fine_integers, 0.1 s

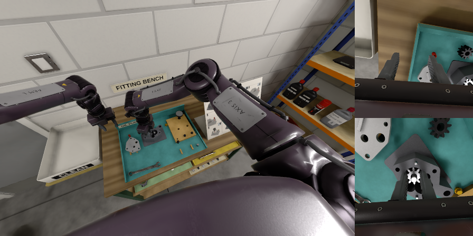R 520 39 874, 0 0 -100, 88 -47 0, 22. L 587 235 929, 0 -1 -100, 19 -98 1, 52. Base. Camera 129 -20 1490, 58 -18 -79, -29 -96 0
52012,3936,87422,26915,16163,-41,2164,58672,23463,92880,31219,2975,51,5222,0,0,0

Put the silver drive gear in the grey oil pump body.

52021,3951,87619,26917,16164,-44,2164,58662,23465,92879,31234,2975,51,5222,-9,14,-3
